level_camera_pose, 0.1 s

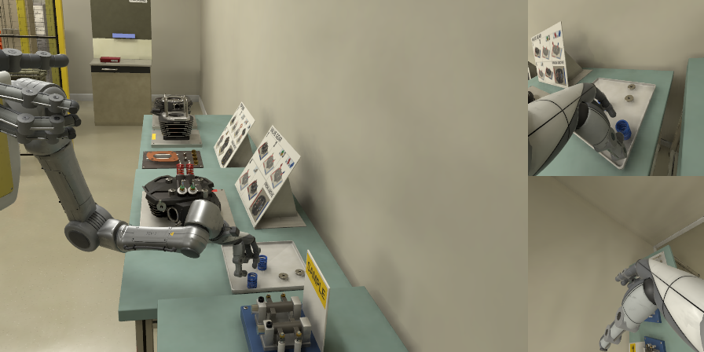R -237 117 610, 91 5 41, 36 40 -84, 104, tips 9 -10 133, 25 112 135, 7 113 135, -11 113 131. L -2 737 1232, 28 95 -13, -51 3 -86, 19, tips 16 -26 122, 17 -76 124, 7 -47 80, -11 -43 71. Base. Camera 790, 2 35 94, 100 -5 0
R441529403591505541536540416104t500500500i500500500m500500500r500500500 L499684558528595487449503414019t500500500i500500500m500500500r500500500 B500500500

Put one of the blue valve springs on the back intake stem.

L500685558528595487449503414019m499500499
